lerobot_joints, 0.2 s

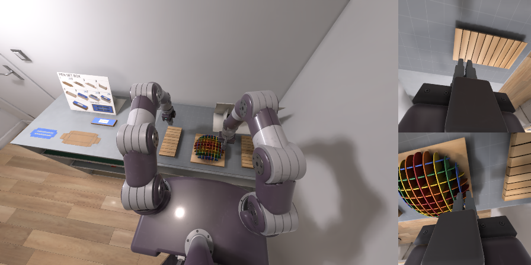R joints -15 39 29 94 0 18 16, 427 -89 109, 0 0 -100, -1 -100 0, 9. L joints 11 49 24 68 -1 39 -101, 535 286 136, 1 1 -100, -100 1 -1, 8. Torso joints 883. Base. Camera 13 11 866, 54 8 -84, 15 -99 0
{"right_j1.pos": -15.3, "right_j2.pos": 38.8, "right_j3.pos": 28.8, "right_j4.pos": 93.9, "right_j5.pos": 0.0, "right_j6.pos": 18.4, "right_j7.pos": 16.1, "right_grip.pos": 9, "left_j1.pos": 11.3, "left_j2.pos": 48.7, "left_j3.pos": 23.6, "left_j4.pos": 67.9, "left_j5.pos": -0.8, "left_j6.pos": 39.2, "left_j7.pos": -101.1, "left_grip.pos": 9, "t1.pos": 883.4, "forward.pos": 0.0, "left.pos": 0.0, "turn_left.pos": 0.0}

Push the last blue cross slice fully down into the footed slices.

{"right_j1.pos": -14.9, "right_j2.pos": 40.3, "right_j3.pos": 29.1, "right_j4.pos": 93.0, "right_j5.pos": -0.2, "right_j6.pos": 17.5, "right_j7.pos": 15.9, "right_grip.pos": 10, "left_j1.pos": 11.3, "left_j2.pos": 48.7, "left_j3.pos": 23.6, "left_j4.pos": 67.9, "left_j5.pos": -0.8, "left_j6.pos": 39.2, "left_j7.pos": -101.1, "left_grip.pos": 10, "t1.pos": 883.4, "forward.pos": 0.0, "left.pos": -0.2, "turn_left.pos": 0.0}
